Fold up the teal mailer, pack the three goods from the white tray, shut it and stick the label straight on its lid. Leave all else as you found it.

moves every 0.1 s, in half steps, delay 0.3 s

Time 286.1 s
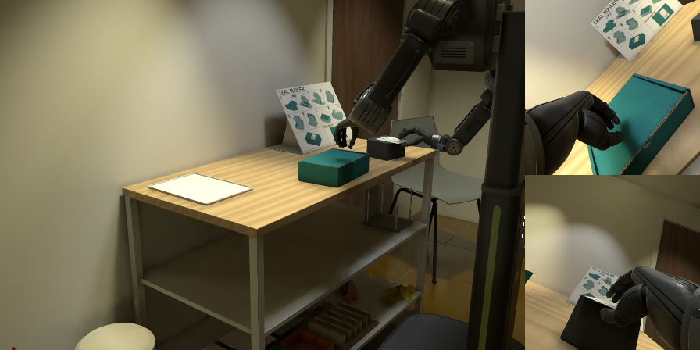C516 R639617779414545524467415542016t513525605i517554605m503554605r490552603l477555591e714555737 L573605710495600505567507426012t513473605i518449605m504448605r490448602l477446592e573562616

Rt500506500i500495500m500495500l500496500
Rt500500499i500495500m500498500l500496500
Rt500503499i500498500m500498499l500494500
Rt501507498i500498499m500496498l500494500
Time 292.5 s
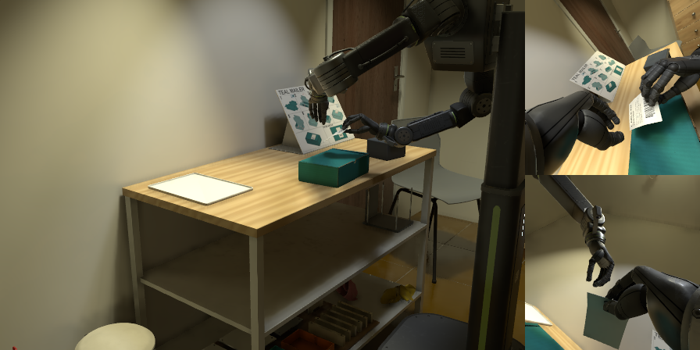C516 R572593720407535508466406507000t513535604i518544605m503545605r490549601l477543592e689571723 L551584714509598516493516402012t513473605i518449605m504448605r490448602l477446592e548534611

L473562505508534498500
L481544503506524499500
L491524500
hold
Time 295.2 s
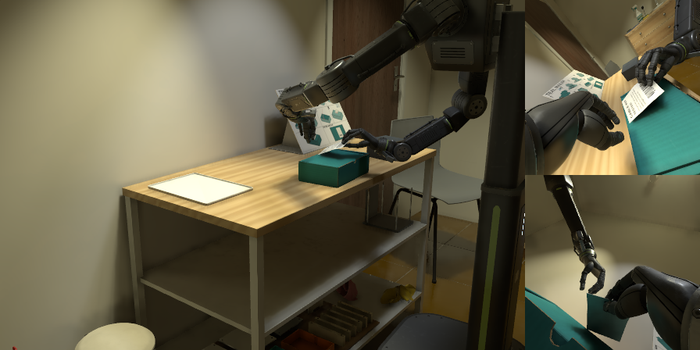C516 R572607720406534509467406506000t512535604i517543605m503545605r490550601l477542592e682572722 L540600716517597517458523412012t513473605i518449605m504448605r490448602l477446592e552541625

R507512496489504483500
R505506497
hold
hold
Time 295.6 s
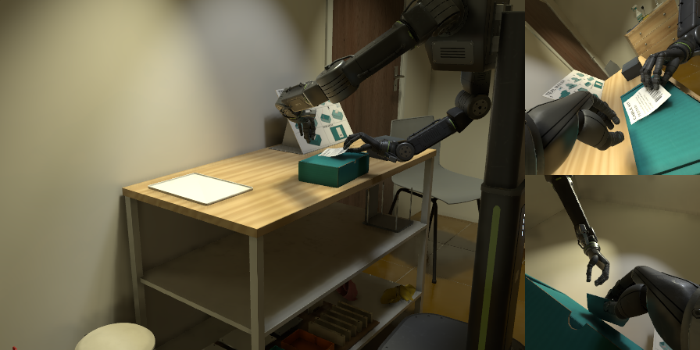C516 R574611719410544507457411513000t512535604i517543605m503545605r490550601l477542592e684572720 L540600716517597517458523412012t513473605i518449605m504448605r490448602l477446592e552541625

R502500499
hold
L506500503
L523508517
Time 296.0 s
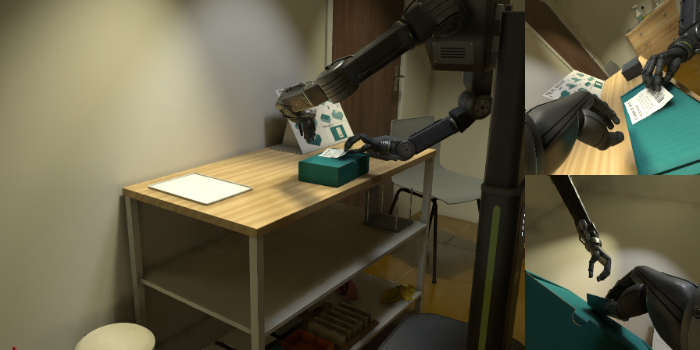C516 R574612718412548507454413516000t512535604i517543605m503545605r490550601l477542592e686572719 L540600716517597517458523412012t513473605i518449605m504448605r490448602l477446592e552541625

L546518534
L571530555
L586538567
L579546562
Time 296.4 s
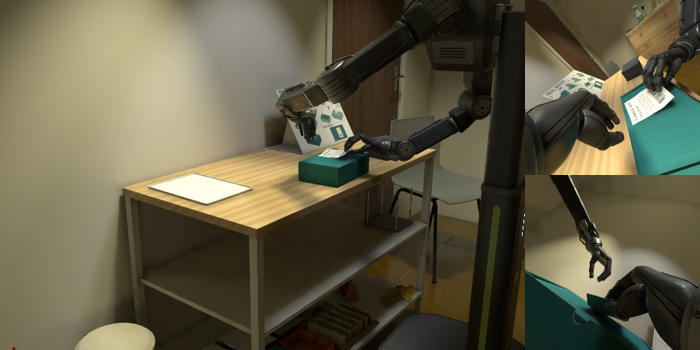C516 R574612718412548507454413516000t512535604i517543605m503545605r490550601l477542592e686572719 L541601717517597517458523412012t513473605i518449605m504448605r490448602l477446592e552542626

L559550545
L533548523501500502500e525516539
L515542510
L504530500
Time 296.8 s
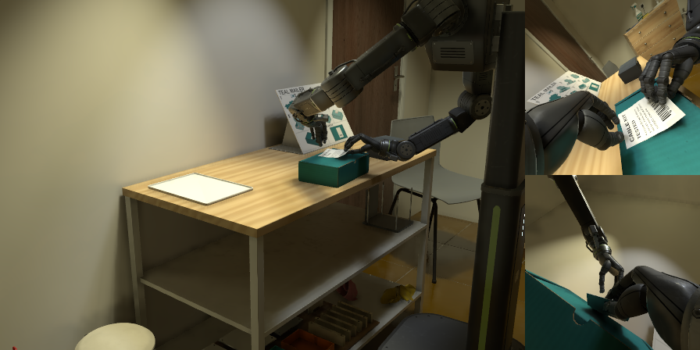C516 R574612718412548507454413516000t512535604i517543605m503545605r490550601l477542592e686572719 L554607727517597517458523412012t513473605i518449605m504448605r490448602l477446592e556546634

L502520499
hold
hold
hold
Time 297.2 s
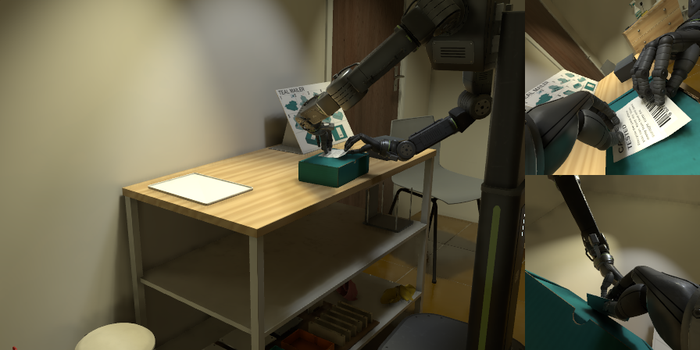C516 R574612718412548507454413516000t512535604i517543605m503545605r490550601l477542592e685572719 L558615730517597517458523412012t513473605i518449605m504448605r490448602l477446592e561549639

Rt501504499i500496498m500499500l500499500
Rt500501500i500498500l500499500
Rt500499500i500501500m500501500l500501500 Lt499502500
Rt500499500i500501500r500502500l500502500
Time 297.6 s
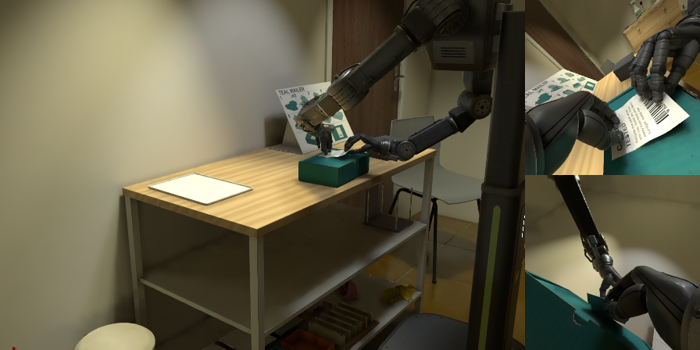C516 R574612718412548507454413516000t512535604i517543605m503545605r490550601l477542592e685572719 L557615730517597518458523412011t513472604i518449605m504448605r490448602l477446592e561549639

Rt500498500i500502500m500503500r500503500l500503500
Rt500497500i500503500m500503500r500504500l500504500 Lt499502501
Rt500493500i500506500m500506500r500506500l500507500
Rt501490500i500508500m500507500r500508501l500510500
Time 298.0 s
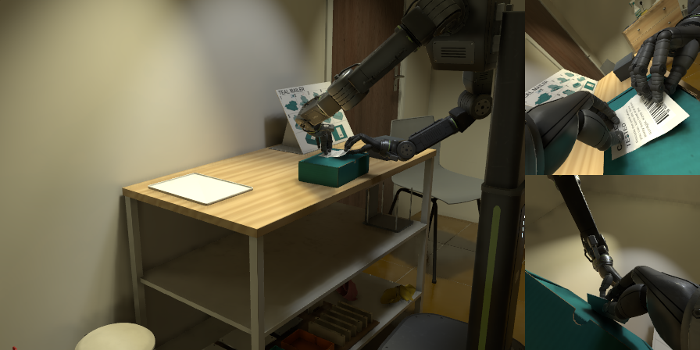C516 R574612718412548507454413516000t512533605i517544605m503546605r490550601l477542592e685572719 L557615730517597517458523412011t513472604i518449605m504448605r490448602l477446592e561549639

Rt501490499i500507500r500505501l500507500 Lt498503501
Rt501492499r500501500l500506500
Rr500498500l500504500
Rt502498500r500496500
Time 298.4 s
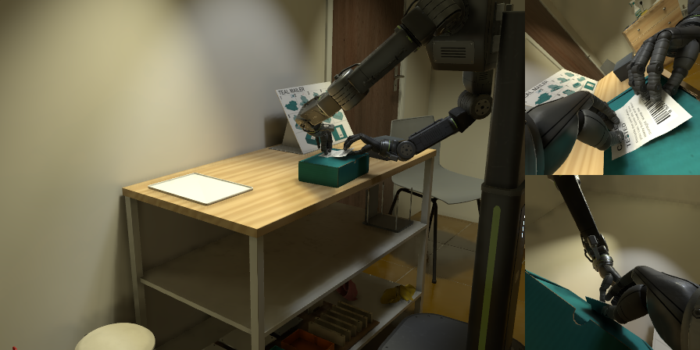C516 R574612718412548507454413516011t512527605i517550605m503551605r490557602l477550592e685572719 L557615730517597517458523412011t513472604i518449605m504448605r490448602l477446592e561549639

Rt502500500
Rt502502500
Rt500504500 Lt498504501
R507500496499500498500 Lt498504501
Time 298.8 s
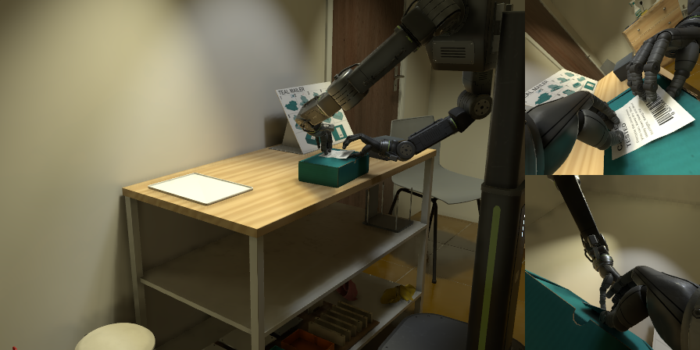C516 R574612718412548507454413516022t512520604i517554605m503554605r490557602l477556592e685572719 L557615730517597517458523412011t513472604i518449605m504448605r490448602l477446592e561549639

R513500491t499502501
R525498484496500497500
R533496477495500496500 L504504498
R551484463 L505498497
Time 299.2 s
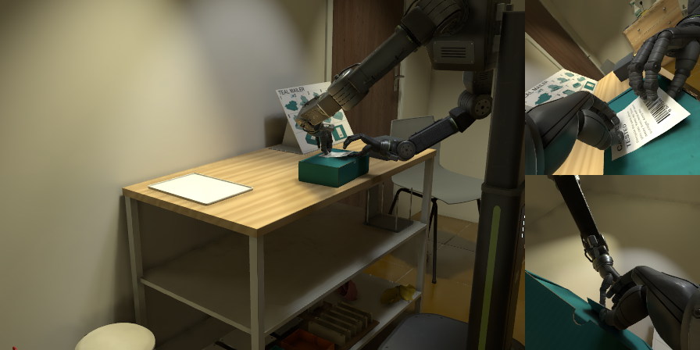C516 R575612718413548507454413516019t513523604i517554605m503554605r490555602l477557592e686572719 L558615730517597517458523412011t513472604i518449605m504448605r490448602l477446592e561549639

R566470450 L508492493t497504500
R573462447 L521484484
R567462452500500500500 L536480474t499503500
R545474466 L544488467t501499500
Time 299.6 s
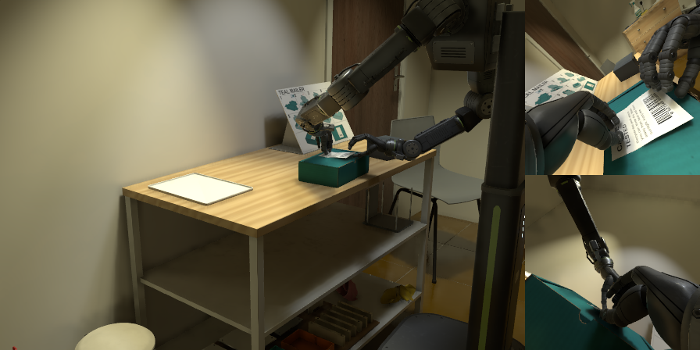C516 R580612715414550506452414518018t512523605i517554605m503554605r490555602l477557592e692571717 L558615730517597517458523412011t512473605i518449605m504448605r490448602l477446592e561549639

L538504470t502497500
L526516481
L512520493
L504516498
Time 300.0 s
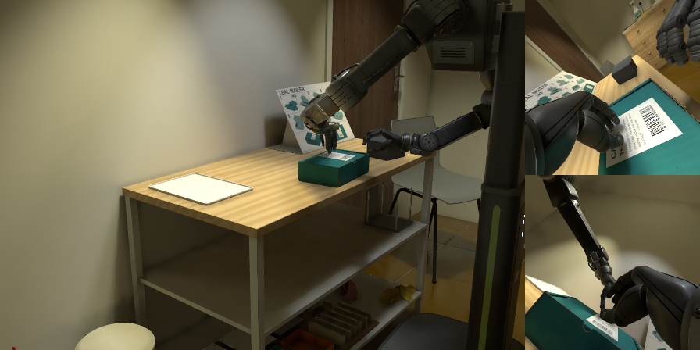C516 R591606706414551506451415519018t512523605i517554605m503554605r490555602l477557592e704568712 L562613726516597518458523412015t510476605i518449605m504448605r490448602l477446592e559549633

hold
hold
L504504498t500501500
L504498498
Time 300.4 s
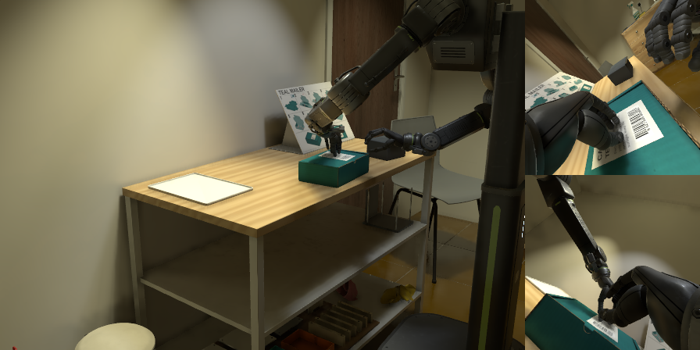C516 R591605706414551506451415518018t512523605i517554605m503554605r490555602l477557592e705568712 L565615724517597518458523412012t513473605i518449605m504448605r490448602l477446592e560550631

L509490495
L522482486t501502501
L537476475e483488464
Re499500507 L545488469
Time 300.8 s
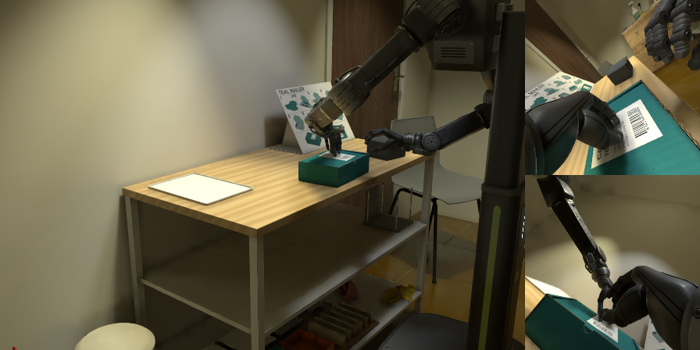C516 R591605706414551506451415518018t512523605i517554605m503554605r490555602l477557592e705568712 L565615724517597518458523412010t512472604i518449605m504448605r490448602l477446592e560550630

L541504471
L528518480t500499500
L513520491
L503516496
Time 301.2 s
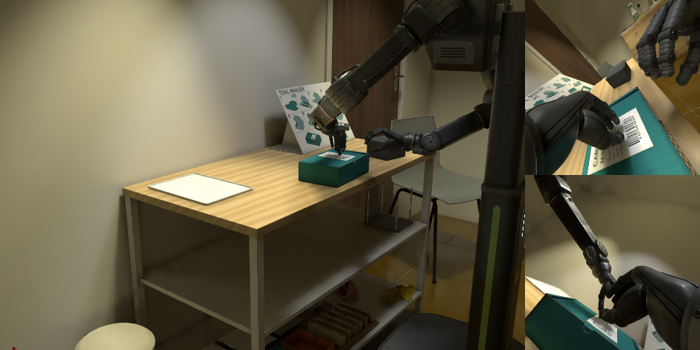C516 R591605706414551506451415518018t512523605i517554605m503554605r490555602l477557592e705568712 L570613721516597518458523412012t513474605i518449605m504448605r490448602l477446592e558549625

L502510499
hold
Lt499501500
Lt499502500
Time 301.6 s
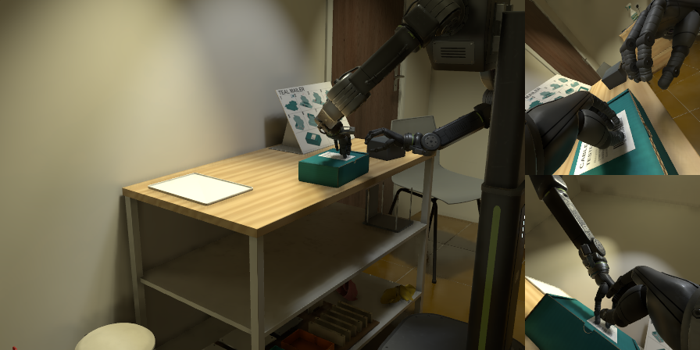C516 R591605706414551506451415518018t512523605i517554605m503554605r490555602l477557592e705568713 L573615719517597518458523412011t513473605i518449605m504448605r490448602l477446592e559550624

hold
Lt499503500
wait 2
R510492506t500498500i500503501m501503500r500502500l500503500 L502500499t499507501i500496500m500497500r500497500l500497500
R518486513t500493500i500508501m501508500r500508500l500508500 L504494498t499514500i500491500m500491500r500491500l500492500
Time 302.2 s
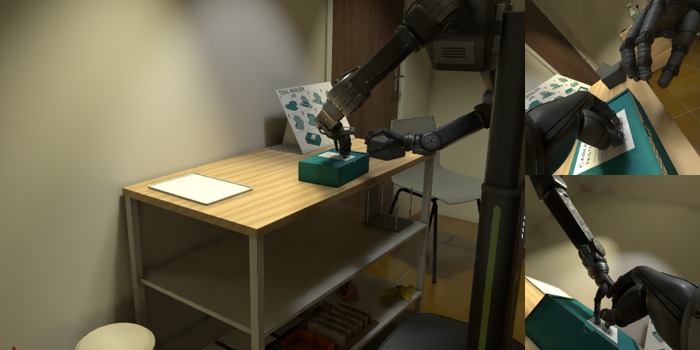C516 R591605706414551506451415518018t512523605i517554605m503554605r490555602l477557592e704568713 L573616718517597517458523412011t513472604i518449605m504448605r490448602l477446592e559550624

R533472528t500487500i500513500m500513500r500511500l500511500 L501482493t499521500i500486500m500486500r500488500l500489500
R546462539t500487500i500513500m500513500r500511500l500511500 L498470483t499527499i500484500m500485500r500485500l500486500
R554454546r500509500 L489454463t500516499m500489500r500489500
R555454547l500505500 L481444444t500503500r500493500
R546462539 L471436422t501495501l500497499
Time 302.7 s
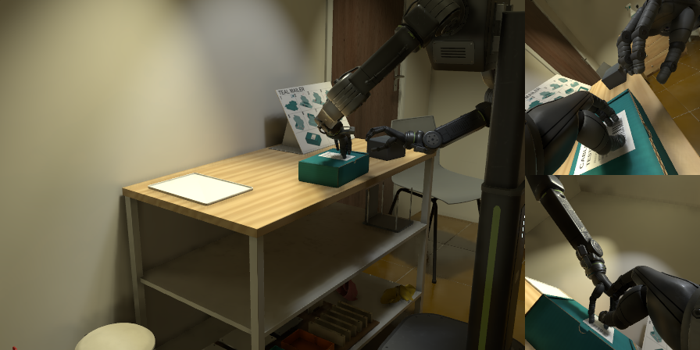C516 R594603708414551506451415518032t512517605i517561606m504562605r490562602l477564592e707567714 L573615718517597517458523412029t512482604i518441605m504440605r490440602l477439592e559550623

R531472528 L465434410
R517484514 L461436407l500498500
R507492505 L464440413e485448417
L472452431t500499500
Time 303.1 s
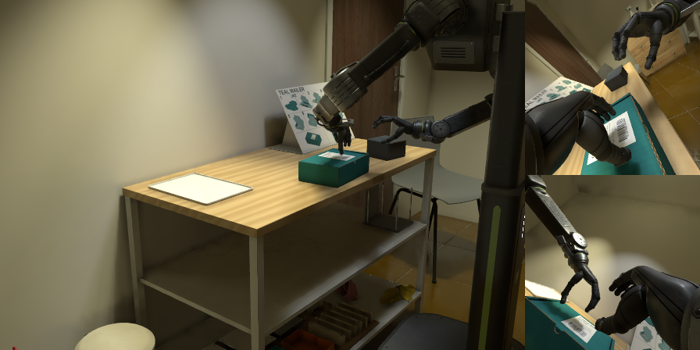C516 R603596716414551506451415518049t512509605i517570606m503570605r490571602l477572592e717560720 L570606710516597518458523412053t512495604i518430605m503430605r490429602l477429592e555545613

L480466451
L490482473
hold
hold
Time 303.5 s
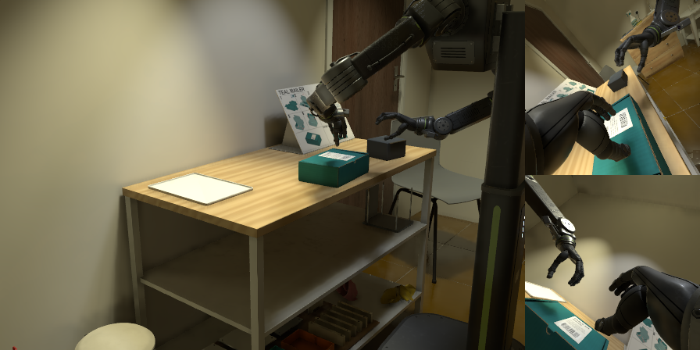C516 R605594718414551506451415518049t512508605i517570606m503570605r490571602l477573592e719558721 L564596696516597518458523412050t513492605i518429605m503429605r490429602l477427592e552537599

hold
hold
hold
hold
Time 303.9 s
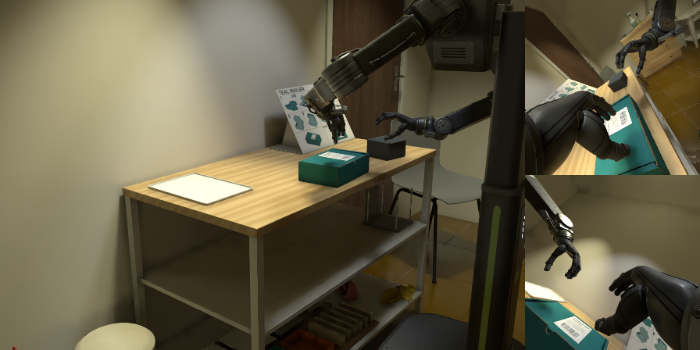C516 R605594718414551506451415518049t512508605i517570606m503570605r490571602l477573592e719558721 L562594692517597518458523412050t513492605i518429605m503429605r490429602l477427592e552535596

hold
hold
hold
hold
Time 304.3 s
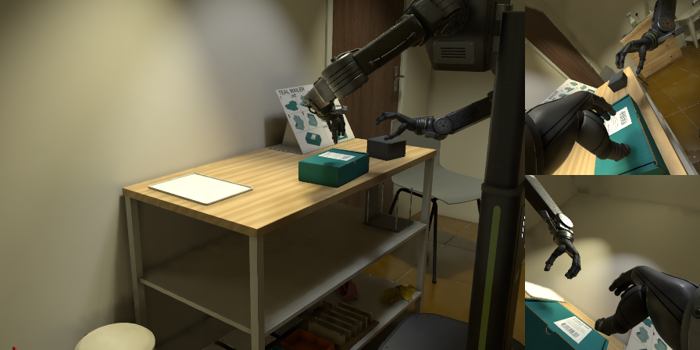C516 R605594718414551506451415518049t512508605i517570606m503570605r490571602l477573592e719558721 L562594692517597518458523412050t513492605i518429605m503429605r490429602l477427592e552535596

hold
hold
hold
hold
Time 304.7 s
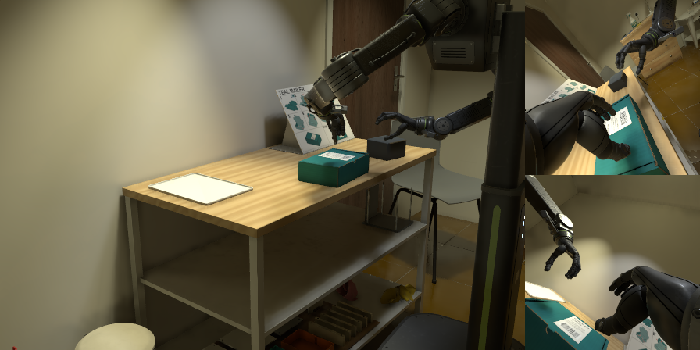C516 R605594718414551506451415518049t512508605i517570606m503570605r490571602l477573592e719558721 L562594692517597518458523412050t513492605i518429605m503429605r490429602l477427592e552535596

done
